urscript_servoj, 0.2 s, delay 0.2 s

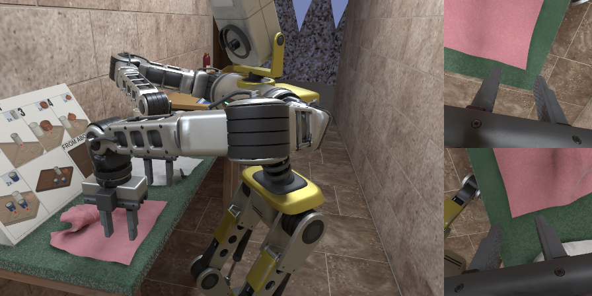R joints 104 20 -100 119 -81 79 43, 316 -22 77, 0 0 -100, 80 -60 0, 43. L joints 109 37 -112 101 103 -77 -68, 449 156 77, 0 0 -100, -80 60 0, 42. Torso joints 366. Base. Camera 506 714 480, -42 -82 -38, -89 45 1
servoj([1.8141, 0.3522, -1.7432, 2.0723, -1.4096, 1.3836, 0.7562]) # right
rq_move(154) # right
servoj([1.9091, 0.6483, -1.9624, 1.7598, 1.8004, -1.3468, -1.1825]) # left
rq_move(158) # left
set_torso([0.366])
set_base([0.000, 0.000, 0.0000])

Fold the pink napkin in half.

servoj([1.7531, 0.3237, -1.8139, 2.0643, -1.5107, 1.3413, 0.7971]) # right
servoj([1.8367, 0.6483, -1.9828, 1.7731, 1.7306, -1.2769, -1.1682]) # left
set_base([0.000, 0.000, 0.0001])
